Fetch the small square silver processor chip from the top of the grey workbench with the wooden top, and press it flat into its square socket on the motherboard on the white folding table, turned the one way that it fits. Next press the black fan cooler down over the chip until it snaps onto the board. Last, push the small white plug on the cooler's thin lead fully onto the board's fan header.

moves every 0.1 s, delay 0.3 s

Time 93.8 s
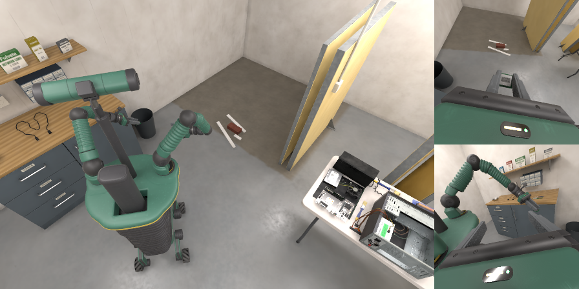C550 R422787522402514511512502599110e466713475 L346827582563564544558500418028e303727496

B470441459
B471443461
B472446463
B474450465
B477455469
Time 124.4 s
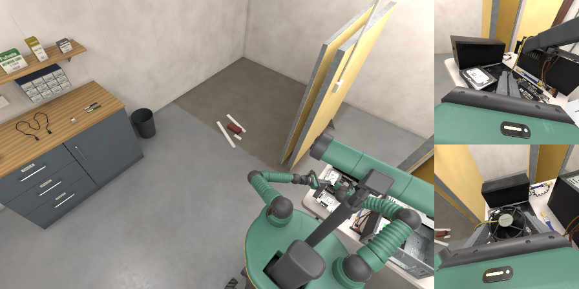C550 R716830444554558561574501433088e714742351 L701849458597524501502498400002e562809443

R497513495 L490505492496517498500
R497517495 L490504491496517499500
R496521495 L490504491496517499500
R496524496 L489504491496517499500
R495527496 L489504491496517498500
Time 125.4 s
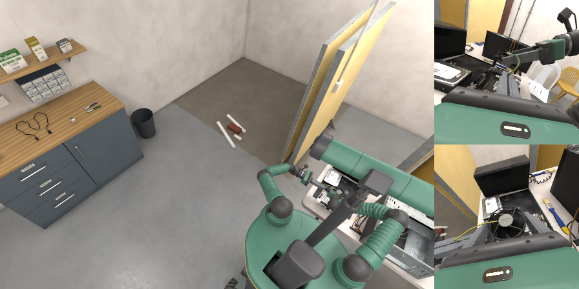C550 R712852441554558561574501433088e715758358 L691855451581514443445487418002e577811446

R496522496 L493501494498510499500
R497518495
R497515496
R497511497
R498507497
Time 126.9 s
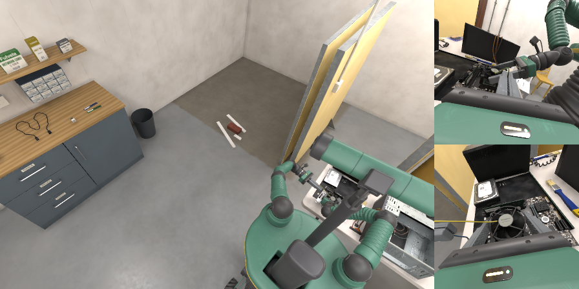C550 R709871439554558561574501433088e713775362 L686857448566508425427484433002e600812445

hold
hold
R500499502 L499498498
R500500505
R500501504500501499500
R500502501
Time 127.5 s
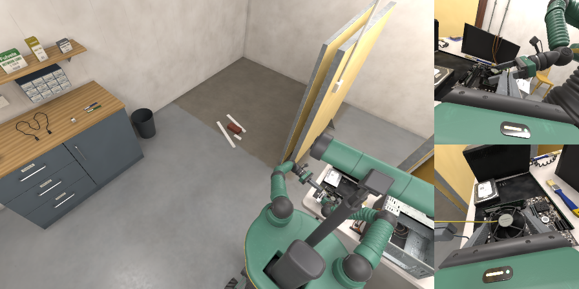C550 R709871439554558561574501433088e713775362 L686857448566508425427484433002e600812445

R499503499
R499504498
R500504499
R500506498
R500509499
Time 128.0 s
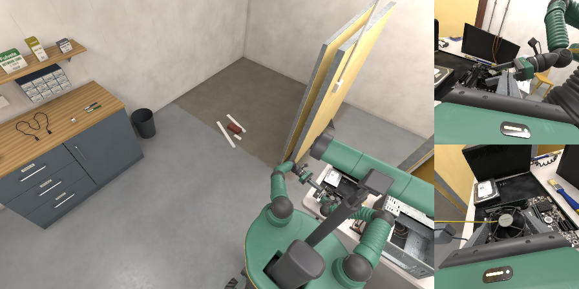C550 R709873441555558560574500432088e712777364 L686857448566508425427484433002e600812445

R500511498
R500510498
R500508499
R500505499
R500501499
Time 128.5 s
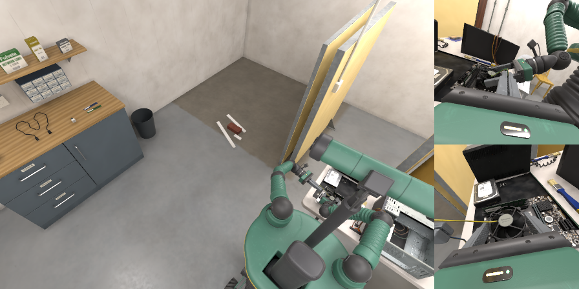C550 R710874441556556561574500432088e711779364 L686857447566508426427485433002e600812445

R500500499
R500499499
hold
hold
hold
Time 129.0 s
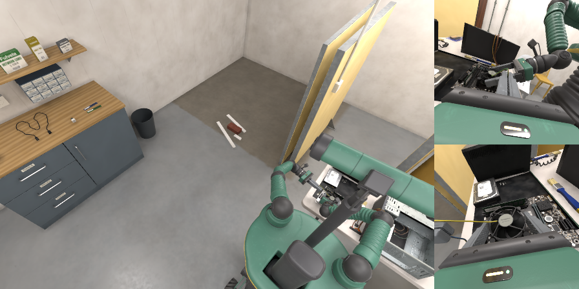C550 R710874441556557561574500432088e712778364 L686857448566508425427484433002e600812445

R500497499
R500496499
R500495499
hold
hold
R499496498
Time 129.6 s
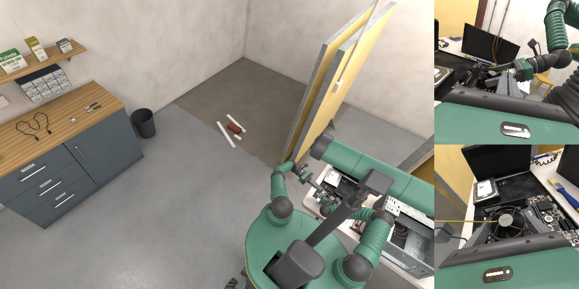C550 R709874441555558560574500432088e712778364 L686857448566508425427484433002e600812445

hold
hold
hold
hold
R500498498
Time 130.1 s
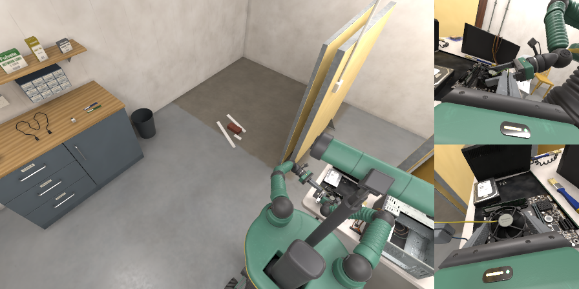C550 R710873441555558560574500432088e712777363 L686857448566508425427484433002e599812445

R500500499500500500516
hold
R499500498
hold
R499498498
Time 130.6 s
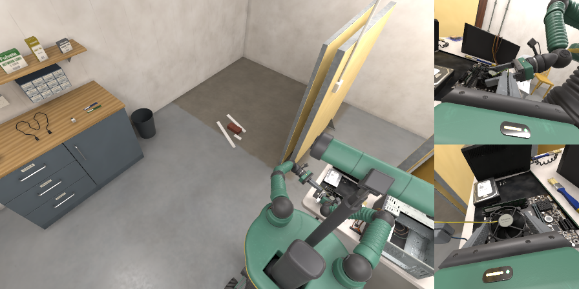C550 R710874441555558560574501432089e712778363 L686857448566508425427484433002e599812445

R496491494e499494501
R492484489e501487500 Le505501498
R487478484
R485474483501499500490
R485477487501494499500
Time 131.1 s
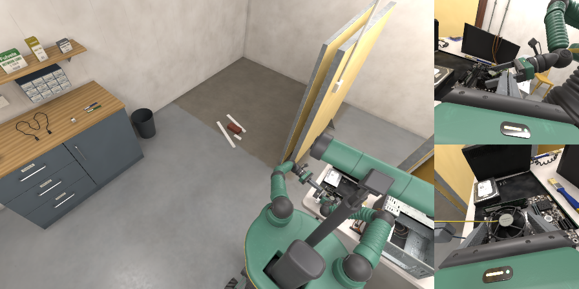C550 R709872441555558560574500432104e712777364 L686857448566508425427484434002e600812445

R487485492500489499476
R488491497501485499500
R488493500501483500486
R487494500501482500500
R487494500501482499486
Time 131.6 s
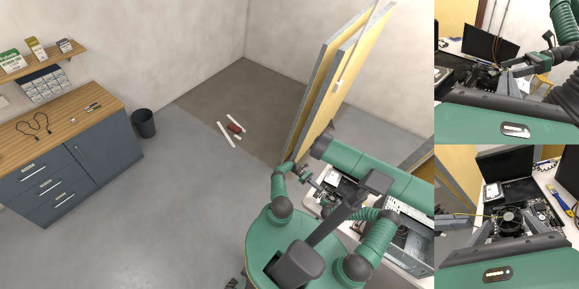C550 R701862434550557565579500439080e714768361 L686857448566508425427484433002e600812444

R487495499501481499500
R487494499501481500486
R487494498501481500500
R487494498501482500486e507490486
R487496499501482500500
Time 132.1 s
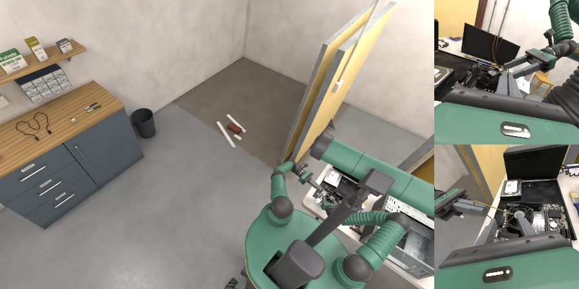C550 R695860435530556578593500464052e719762354 L686857448566508425427484433002e600812444

R488497501501482499500
R492503505500488500500
R496508509500495500500
R498508510
R500505506
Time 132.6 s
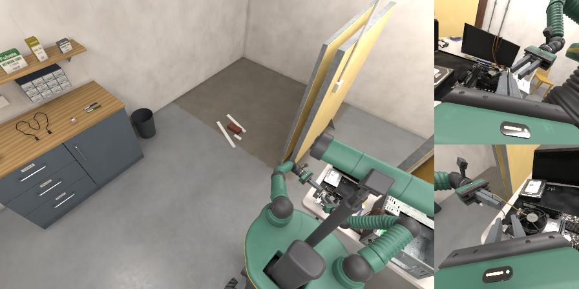C550 R688858435500554584600499500025e723758347 L686857448566508426427484433002e600812444

R499502502
hold
hold
hold
hold
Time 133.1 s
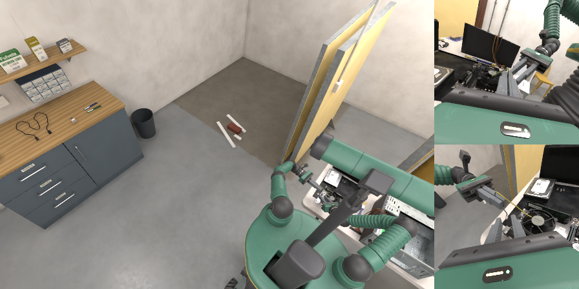C550 R687862439496554584600499505025e723762349 L686857448566508425427484433002e600812444

R500499502501496502497
R500501505501491504500
R501502506501487506500
R500502507501485508500
R499503507501484508500
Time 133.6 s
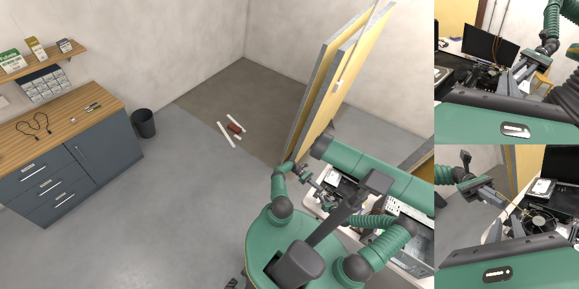C550 R687862439494554584600500507022e723762348 L686857448566508425427484433002e600812444

R500504507502484507496
R504504507502485506500e495604444
R509503507501486506500e479596464
R504501505501489506500e477561490
R497502505501493504500e485528505
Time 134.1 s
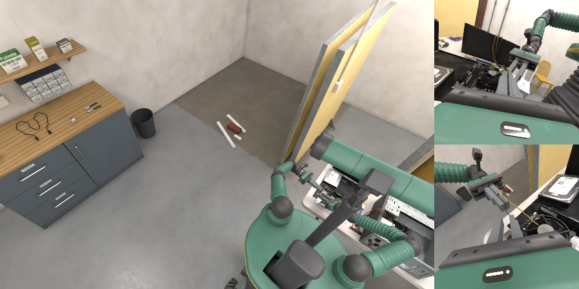C550 R686864443469551580595511530018e731784330 L686857448566508426427484433002e600812444

R495503506501497502500e492511509
R495503506e496505509
R496501504e497503507
R497500503
R497500501
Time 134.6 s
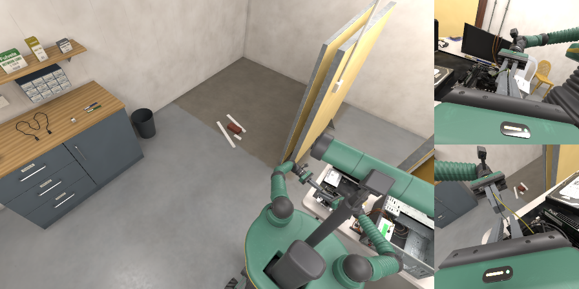C550 R687867447449546573586518548018e724812323 L686857448566508425427484433002e600812444

R498499500
hold
hold
hold
R500499499500500500482
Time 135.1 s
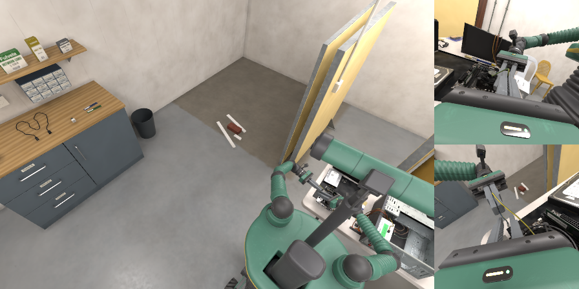C550 R686868449449546573586519548018e723813325 L686857448566508425427484433002e600812444

hold
R500498499
hold
hold
hold
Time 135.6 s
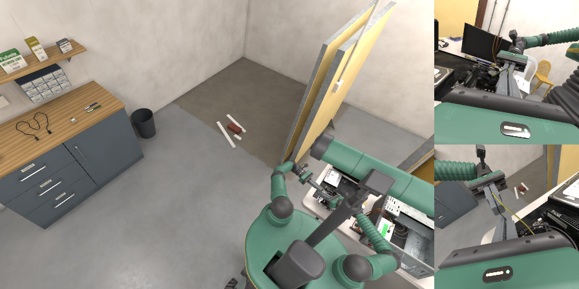C550 R686868449449546573586519548003e723813325 L686857448566508426427484433002e600812444

L500498498500500500510
hold
hold
L499498499
L498498500500500500512
L497497501
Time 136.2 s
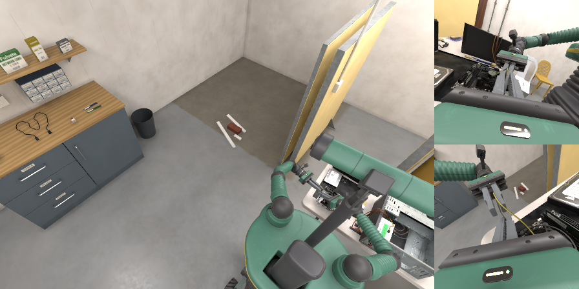C550 R686868449449546573586519548003e723813325 L686857448566508425427484433012e600812444

L496497503501499501500
L494498507503497502500
R499498500 L490497512506493503500
R499498500500502499500 L486496518509490505500
R499498501499505499500 L483494522510488506514
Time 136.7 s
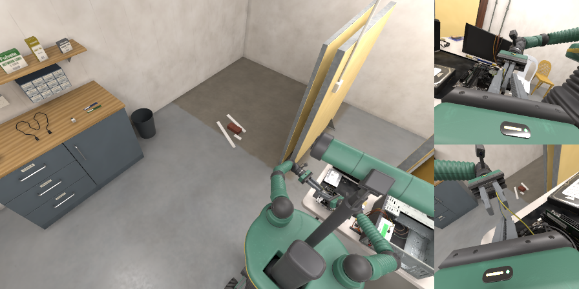C550 R686868449449546573586519548003e723813325 L685857449567509426428484433024e599812445

R500499502498510498500 L485493523511487506500e452483504
R499499503497513498500 L489492523511486507527e456482501
R497499502497516498500 L491491522511486507500
R499498502497517498500e498409562 L491491519511487506509
R505496503497519497500 L492491516509489505500
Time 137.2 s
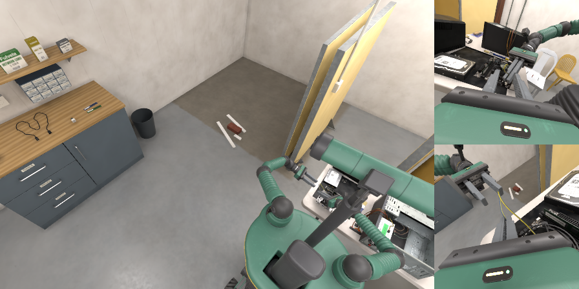C550 R686868451458548577591518539003e725808326 L678855460578527444444491418044e576805449

R507497504496520496500 L494493512507492504500
R506498504496520496500
R505499504496519497500 L500498500
R504500504496519497500
R504500504496519497500
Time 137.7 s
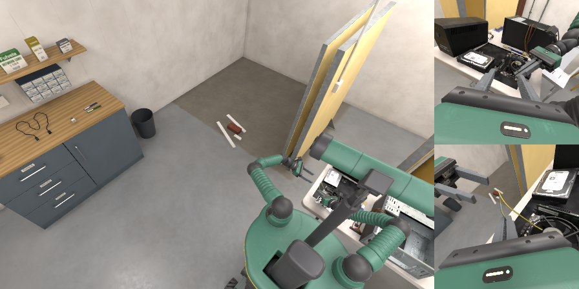C550 R686867452486554583599515507003e722771351 L675852469584542465462500408060e560794448

R505501505496519497500
R507501507496519497500
R508502508496519497500
R509503509496519497500e469504523
R510504510496519497500e470508521
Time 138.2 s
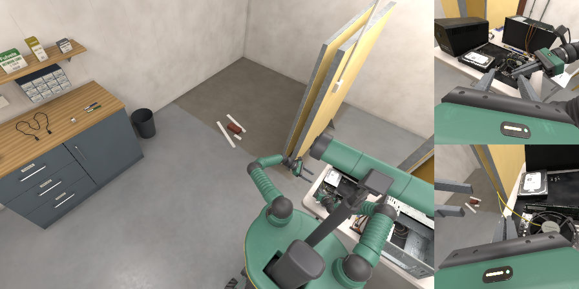C550 R689868456516559579596510473003e708763366 L675852469584542465462500408060e560793448

R510504510496518498500e472509518
R509504508497517498500
R507502505497514498500
R504502503498509499500
R502501502499505500500
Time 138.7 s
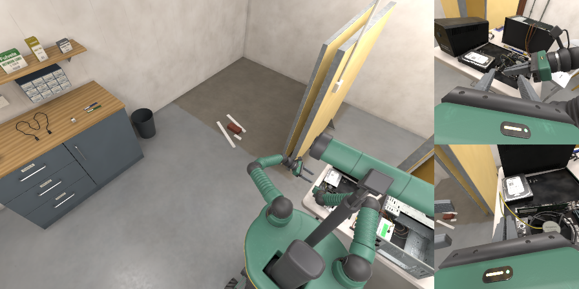C550 R695870461544562565582502442003e693764377 L675852469584542465462500408060e560793448

R502500501
R501499500
hold
hold
hold
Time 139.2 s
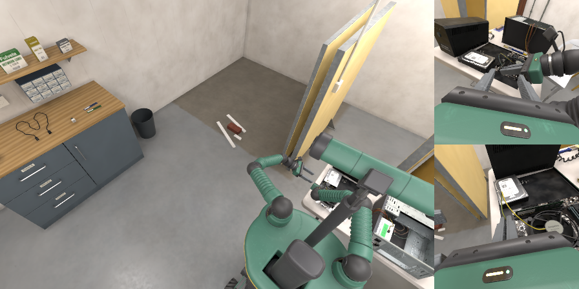C550 R697871463553563557574499433003e687768380 L675852469584542465462500408060e560793448

hold
hold
L500499499
hold
hold
L500498499
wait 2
R507500497
R515501495
R517504494
R515506495
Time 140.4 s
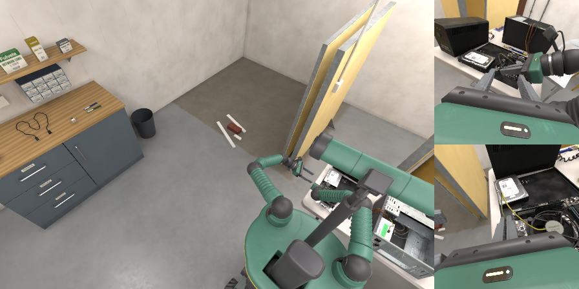C550 R697871463552563557574500433003e688768380 L675852469584542465462500408060e560793449

R509507497
R504505498
R501504499
R500504499
R500506499
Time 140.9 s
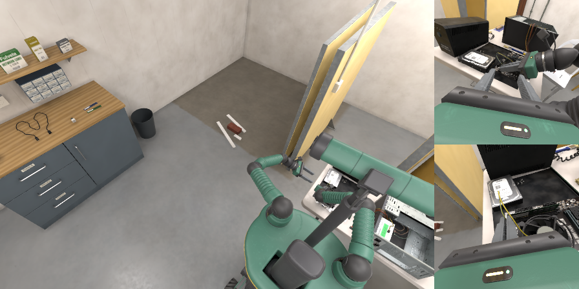C550 R704874462552563557574500433003e691770379 L675852469584542465462500408060e560793448

R500509499500500501500
R500511499
R501511499
hold
R501510499
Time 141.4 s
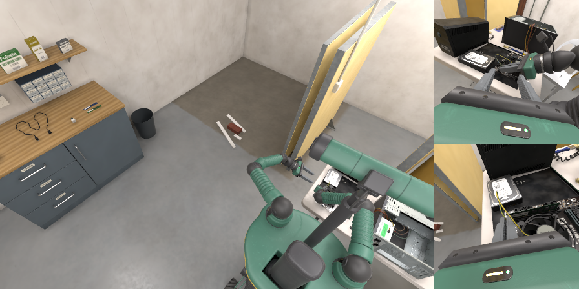C550 R704875462553562558574500433003e691772379 L674852469584542465462500408060e560793449

R501507499
R501504499
R500503499
hold
hold
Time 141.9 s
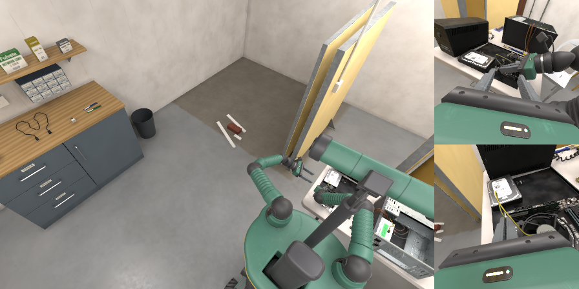C550 R704875462553561558574500433003e691772379 L674852469584542465462500408060e560794449

R500501499
R500499499
R500498499
R500497499
R500496499
R500495499
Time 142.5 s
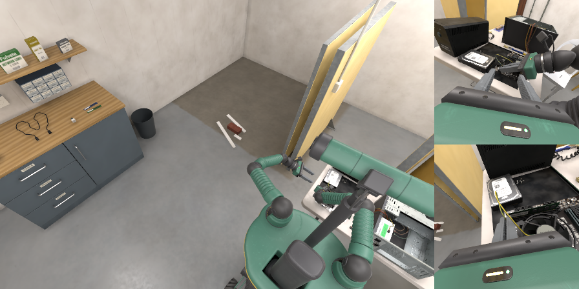C550 R704875462553562558574500433003e691771379 L675852469584542465462500408060e560793449

hold
hold
R500497499
hold
hold
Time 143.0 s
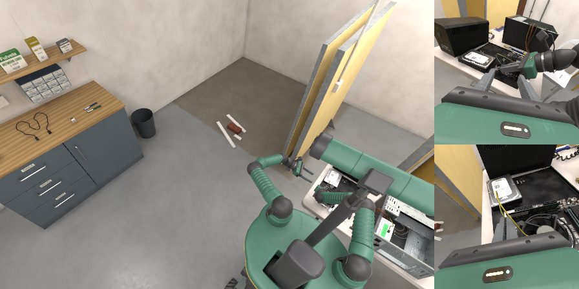C550 R705875462552563557574500433003e691770378 L675852469584542465462500408060e560793449

hold
R499499499
R499500499500500500510
R499500499500500500505
R498500499500500500506
R498499498
R497497497
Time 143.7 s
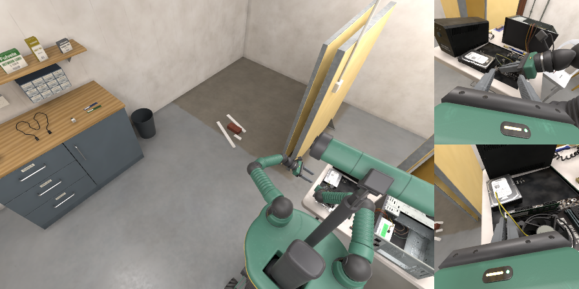C550 R705875462553563557574500433006e691771379 L675852469584542465462500408060e560793448

R495496494
R493494492
R491491490
R489487489
R485480488
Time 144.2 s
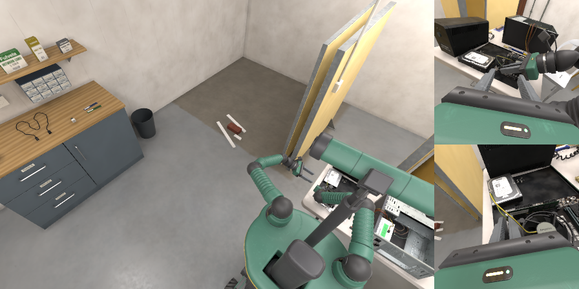C550 R703874461552563557574500433012e691770379 L675852469584542465462500408060e560793448

R483473487500500500508
R480467485
R479465482500500500522
R477462479e492466494
R477461477500500500522
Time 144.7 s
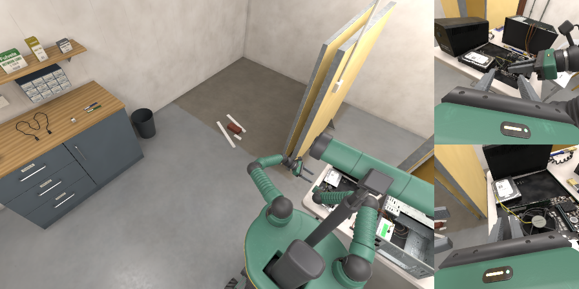C550 R695865455552563558574500433020e691762378 L675852469584542465462500408060e560793448

R479465479
R483472482500501500505
R488479486
R492485490
R496491494
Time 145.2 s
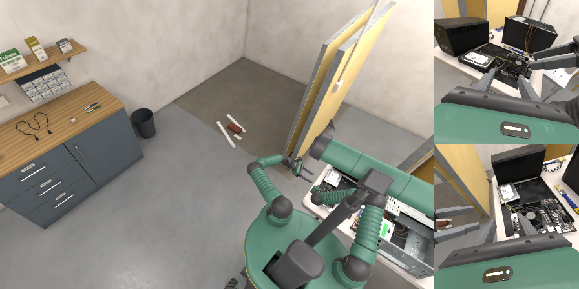C550 R684846444552563558575500433060e688745374 L675852469584542465462500408060e560793449

hold
hold
hold
hold
hold
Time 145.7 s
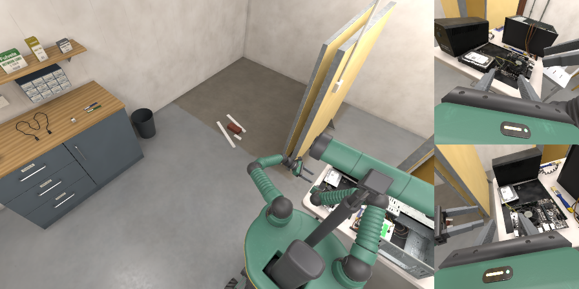C550 R681841441552563558574500433060e687739371 L675852469584542465462500408060e560793449

hold
hold
hold
hold
hold
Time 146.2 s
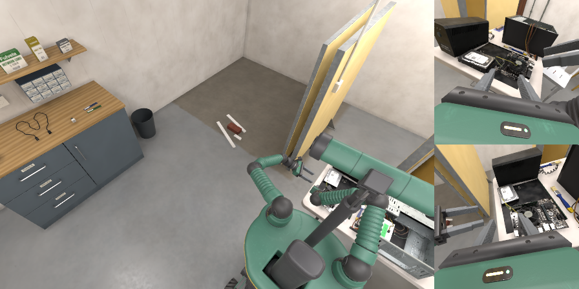C550 R681841441552563558574500433060e687739372 L675852469584542465462500408060e560793449

hold
hold
hold
hold
hold
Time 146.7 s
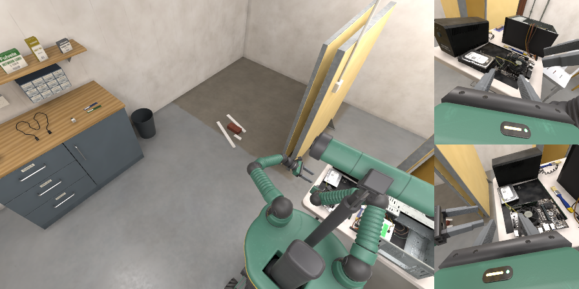C550 R681841441552563558574500433060e687739372 L675852469584542465462500408060e560793449

done
